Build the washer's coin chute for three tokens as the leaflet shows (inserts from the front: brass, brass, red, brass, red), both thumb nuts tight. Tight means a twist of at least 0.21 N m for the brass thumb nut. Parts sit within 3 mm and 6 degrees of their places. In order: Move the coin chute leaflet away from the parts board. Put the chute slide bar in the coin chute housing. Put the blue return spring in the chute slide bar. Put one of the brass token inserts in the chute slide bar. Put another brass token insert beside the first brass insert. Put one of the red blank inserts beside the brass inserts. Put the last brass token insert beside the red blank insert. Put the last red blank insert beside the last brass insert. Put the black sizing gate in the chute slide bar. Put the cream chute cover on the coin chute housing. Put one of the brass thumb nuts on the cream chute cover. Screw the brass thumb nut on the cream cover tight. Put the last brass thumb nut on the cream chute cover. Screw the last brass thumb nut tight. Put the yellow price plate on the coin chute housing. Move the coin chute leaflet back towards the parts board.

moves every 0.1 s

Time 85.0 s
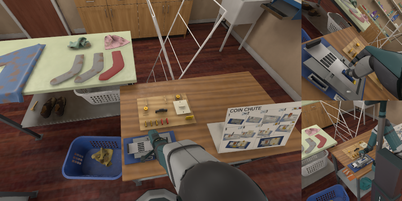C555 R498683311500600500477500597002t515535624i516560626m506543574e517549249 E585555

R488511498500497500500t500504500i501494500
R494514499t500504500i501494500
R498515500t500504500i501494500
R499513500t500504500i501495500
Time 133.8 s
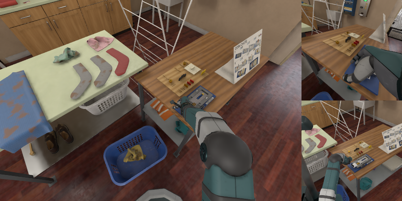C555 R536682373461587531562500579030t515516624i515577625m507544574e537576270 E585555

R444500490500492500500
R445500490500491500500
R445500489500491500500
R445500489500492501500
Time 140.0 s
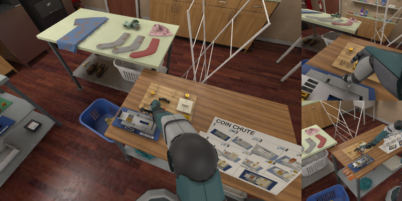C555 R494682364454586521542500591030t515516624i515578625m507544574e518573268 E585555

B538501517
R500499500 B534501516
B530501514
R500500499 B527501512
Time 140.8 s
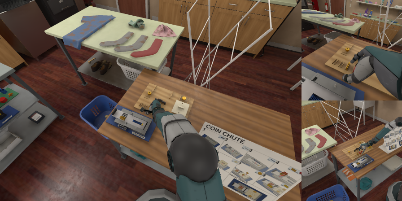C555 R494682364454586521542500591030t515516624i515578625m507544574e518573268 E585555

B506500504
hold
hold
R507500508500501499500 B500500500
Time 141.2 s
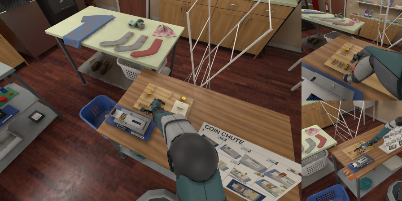C555 R494682364454586521542500591030t515516624i515578625m507544574e518573268 E585555

R515501516499501498500
R521509521499501497500
R520518520499501497500
R513524513
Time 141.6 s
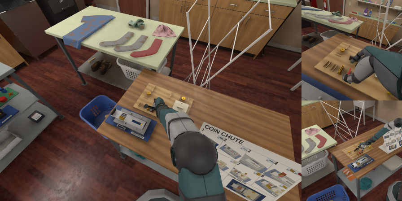C555 R501686372457588521543500590030t515516624i515578625m507544574e521579271 E585555

R506525505
R502521500
R501516499
R500508500
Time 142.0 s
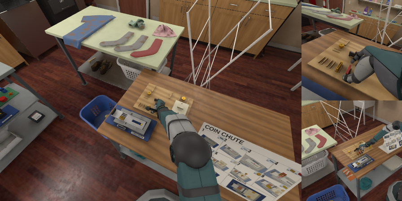C555 R502695373458588521544500590030t515516624i515578625m507544574e521587274 E585555

R500503499
hold
hold
Rt500505500i500495500
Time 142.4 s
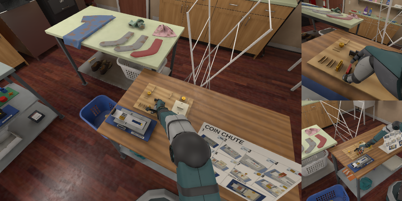C555 R502696373458588521544500590030t515516624i515578625m507544574e521587274 E585555

hold
Rt500505500i500495500
Rt500504500i500495500
Rt500504500i500495500
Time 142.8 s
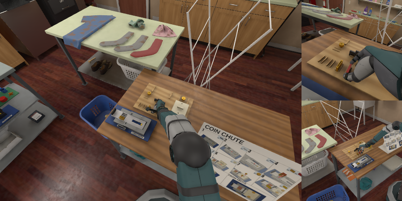C555 R502696373458588521544500590021t515522624i515572625m507544574e521587274 E585555

Rt500504500i500495500
Rt500499500i500499500
Rt500505499i501494499m500500499
Rt501511497i502488497m500500497
Rt501516496i502485496
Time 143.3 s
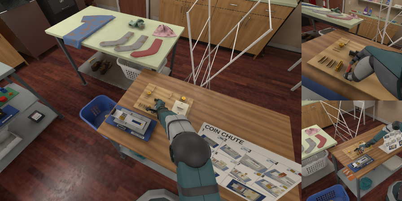C555 R502696373458588521544500590019t515523624i515569625m507544573e521587274 E585555

Rm500500497
Rt501515496i502485496m500500497
Rt501515497m500500497
Rm500500497
Rm500500497
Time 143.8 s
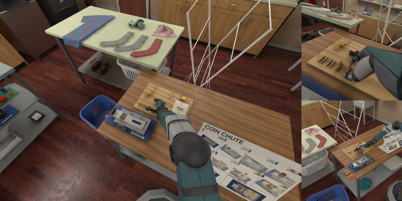C555 R502696373458588521544500590018t515524624i515569625m507544567e521587274 E585555

hold
Rm500500497
hold
R500499500
R500492500m500501498
R501482500
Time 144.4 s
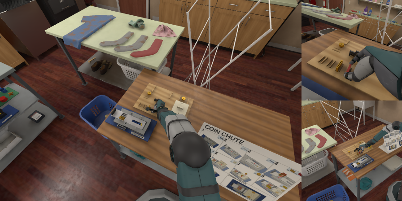C555 R502695373458588521544500590018t515524624i515569625m507544564e521586274 E585555

R501471500
R504464501500501500500
R518467506500503500500
R534476511499506500500
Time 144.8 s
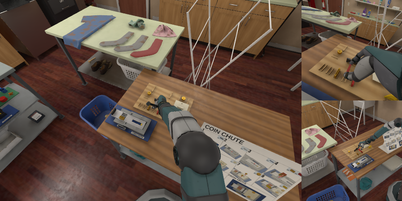C555 R506682374458588522545500589018t515524624i515569625m507545563e523578271 E585555

R546488515499507500500
R551496517500508500500
R553500517500508500500
R552500517500508500500
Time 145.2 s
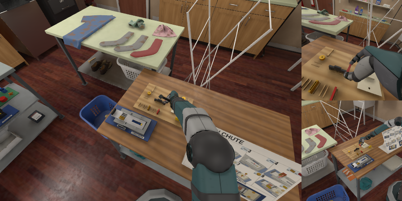C555 R525679381460588526555500583018t515524624i515569625m507545563e531580272 E585555

R544500514500506500500
R533499510501505500500
R519499505
hold
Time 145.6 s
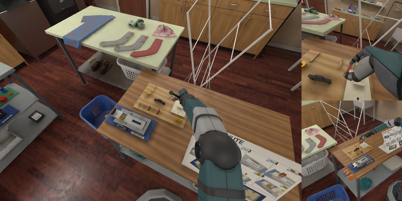C555 R539678385462588529561500579018t515524624i515569625m507545563e537584273 E585555

hold
Rt502515496
hold
B498500499
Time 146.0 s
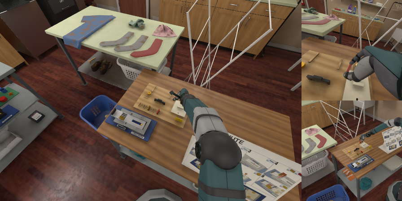C555 R539679386462588529561500579018t516524624i515569625m507545563e537584273 E585555

B495500497
B491500495
B486500494
B482500492
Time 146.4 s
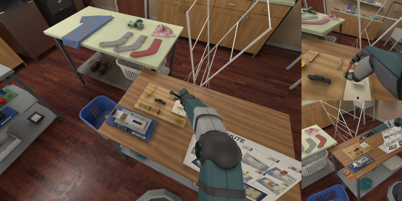C555 R539679385462588529561500579018t516524624i515569625m507545563e538584273 E585555

B478500490
B475500488
B471500486
B468500484
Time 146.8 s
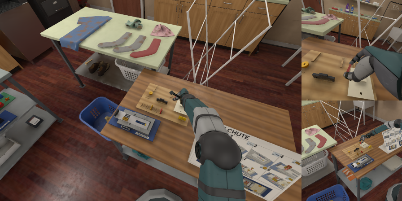C555 R539679385462588529561500579018t516524624i515569625m507545563e538584273 E585555

B463501482
B460501480
R502500500 B456501479
B454501478
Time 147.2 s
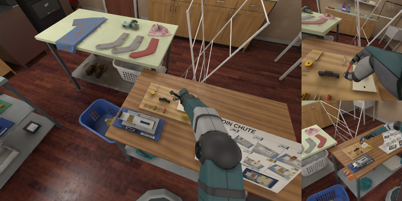C555 R540679386463588529561500579018t516524624i515569625m507545563e539584274 E585555

B450501476
R500500499500500500500 B447501474
B444501473
B441502470
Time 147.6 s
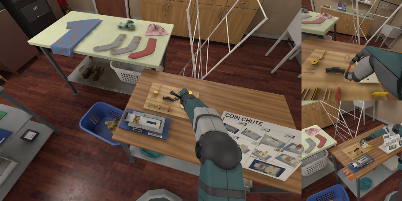C555 R540679385463588529561500579018t516524624i515569625m507545563e540584274 E585555

B439502469
B436502469
B433502469
B431502467
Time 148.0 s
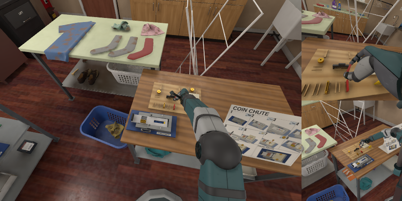C555 R540679385463588529561500579018t516524624i515569625m507545563e540584274 E585555

B430502465
B428502464
B426503463
B425503463
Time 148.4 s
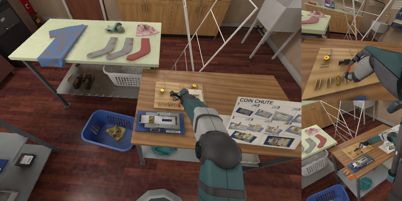C555 R540679385463588529561500579018t516524624i515569625m507545563e540584274 E585555

B424503464
R501500500 B422503464
B422503462
B421503462
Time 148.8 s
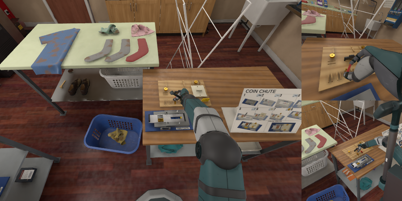C555 R540679385463588529561500579018t516524624i515569625m507545563e540584274 E585555

B421503462
B420503461
B421503461
B420503461
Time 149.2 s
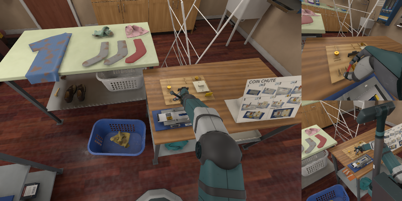C555 R540679385463588529561500579018t516524624i515569625m507545563e540584274 E585555

B421503462
B421503462
B423503463
B424503463
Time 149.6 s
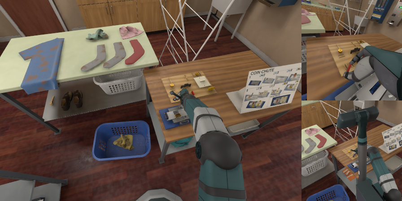C555 R540679385463588529561500579018t516524624i515569625m507545563e540584274 E585555

B425503464
B426503465
B428503465
B430503466
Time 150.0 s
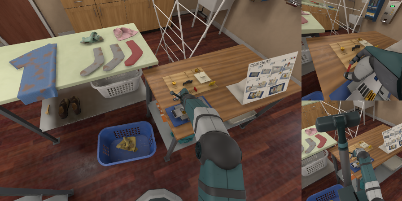C555 R540679385463588529561500579018t516524624i515569625m507545563e538584273 E585555

B432502468
B434502470
B436502470
B439502470
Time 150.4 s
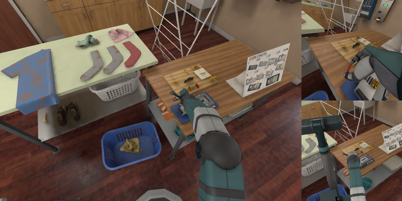C555 R540679385463588529561500579018t516524624i515569625m507545563e540584274 E585555

B442502473
B444502474
B447501476
B450501478
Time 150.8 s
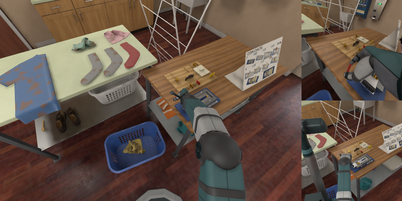C555 R540679385463588529561500579018t516524624i515569625m507545563e540584274 E585555

B453501479
B456501480
R500500500 B460501482
R499500500 B464501484
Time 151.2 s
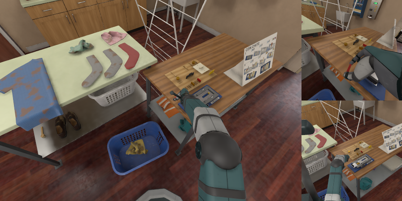C555 R540679385463588529561500579018t516524624i515569625m507545563e539584274 E585555

B468501486
B471500488
B475500490
B478500491
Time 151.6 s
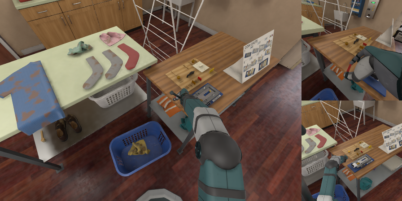C555 R540679385463588529561500579018t516524624i515569625m507545563e538584273 E585555

B482500491
R500499500 B487500493
B491500494
B495500496
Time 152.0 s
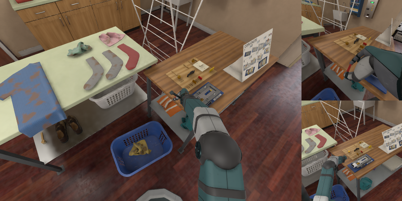C555 R540679385463588529561500579018t516524624i515569625m507545563e537584273 E585555

hold
hold
hold
R514500502500502500500 B500500500
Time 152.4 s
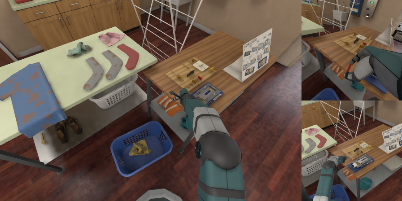C555 R540679386463588529561500579018t516524624i515569625m507545563e537584273 E585555

R529500504500504500500
R543500506500506500500
R551499508500507500500
R555499509501508500500
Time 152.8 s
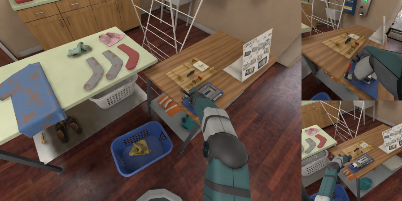C555 R555679388465588532567500574018t516524624i515569625m507545563e544588274 E585555

R557500508501508500500
R556500508500508500500
R555500508500507500500
R547500506501506500500
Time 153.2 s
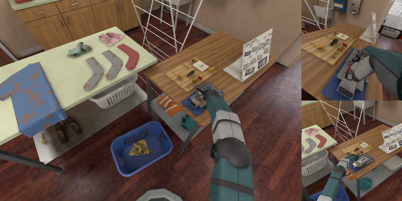C555 R581679392469588536575500566018t516524624i515569625m507545563e553598274 E585555

R535500504501505500500
R519499502
hold
hold
hold
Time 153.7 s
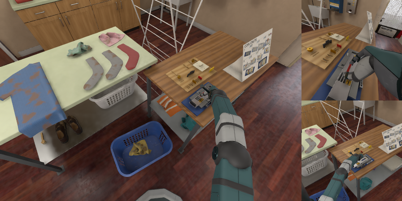C555 R587679393470588537578500563018t516524624i515569625m507545563e557605274 E585555

R498508497
R495516495501500500500
R495521495
R498519498
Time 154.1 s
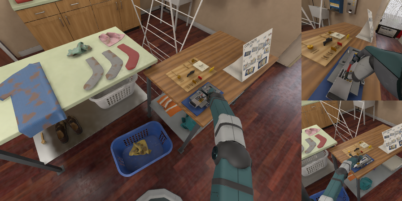C555 R586684392470587538578499563018t516524624i515569625m507545563e556605274 E585555

R500513499
hold
hold
hold
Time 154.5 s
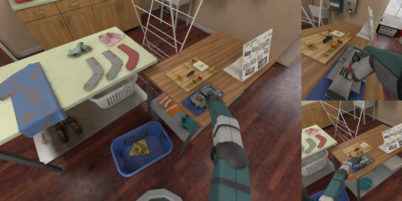C555 R586687392470587538578499563018t516524624i515569625m507545563e556608274 E585555

hold
R500501500
R499502500500501501500
R499503500
R500503500
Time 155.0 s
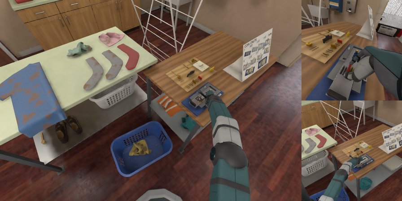C555 R586688392469587538578500562018t516524624i515569625m507545563e556608274 E585555

R500502500
R500502500
R500503500
R500504500
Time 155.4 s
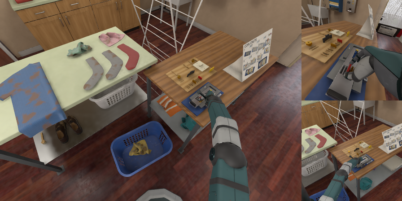C555 R586690392469587538578500563018t516524624i515569625m507545563e556610274 E585555

R500505499
R500505499
hold
R500501500
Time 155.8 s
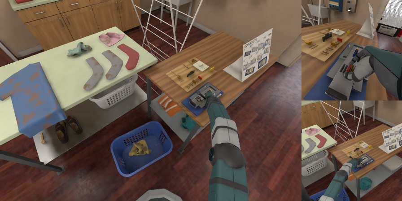C555 R586691392469587538578500563018t516524624i515569625m507545563e556611274 E585555

hold
hold
Rt501507499i501492499
Rt501500500i500499500
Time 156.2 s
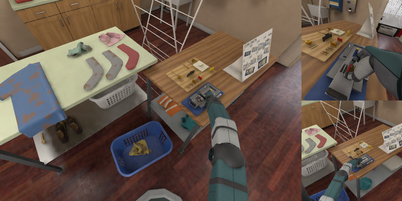C555 R586691392469587538578500563019t516524624i515570625m507545563e556611274 E585555

Rt500498500i500502500
Rt500496500i500504500
Rt499495500i500506500m500499503
Rt499495500m500499507
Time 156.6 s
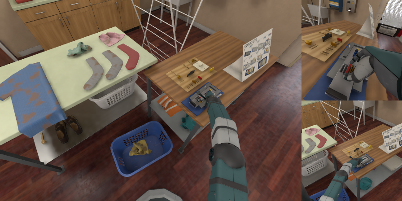C555 R586691392469587538578500563026t516519624i515575625m507544564e556611274 E585555

Rm500498507
Rm500499507
Rm500500505
hold
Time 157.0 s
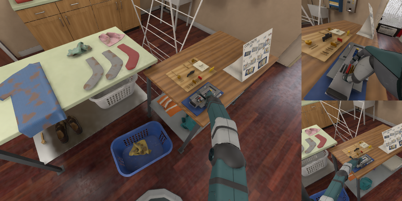C555 R586691392469587538578500563028t515517624i515576625m507543573e556611274 E585555

hold
hold
R500495500m499500501
R500487500
R494481499500499500500
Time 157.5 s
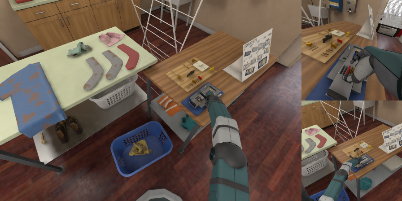C555 R586688392469587538578500563029t515517624i515576625m506543574e556609274 E585555

R484478498500498500500
R470482497501497500500
R455490496501495501500
R446498496501494501500
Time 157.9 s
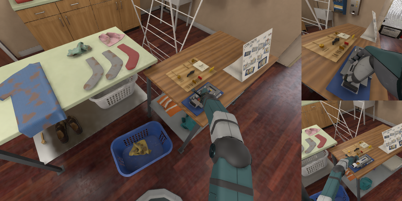C555 R571682391467586538574500567029t515517624i515576625m506543574e552597274 E585555

R443500496501494501500
R443500495501493501500
R442499494501493501500
R442500493501493502500
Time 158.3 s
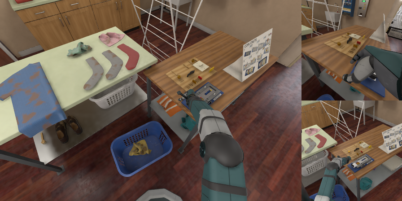C555 R548682388462585536568499574029t515517624i515576625m506543574e542590274 E585555

R442500492501494502500
R443500490501493502500i500501500
R443499489501493502500
R443500486501493502500
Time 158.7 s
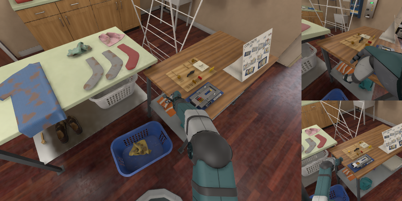C555 R525682384456584534560499580029t515517624i515577625m506543574e532585274 E585555

R444500485501493502500
R444501483500493502500t500499500
R445500481500493502500
R445500480501493502500i500501500
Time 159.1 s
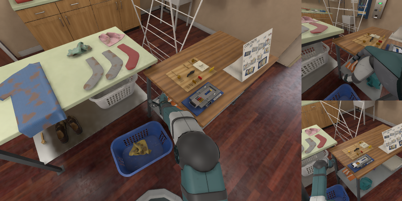C555 R502682377451582530552500585030t515516624i515577625m506543574e523580272 E585555

R445500480501492502500
R451500482501493501500
R460500485500494501500
R473500490
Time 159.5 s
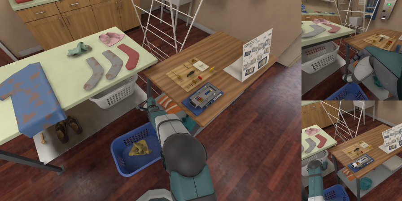C555 R484682370447581526544500590030t515516624i515578625m506543574e515578270 E585555

R487499495500499501500
hold
hold
R499500500
hold
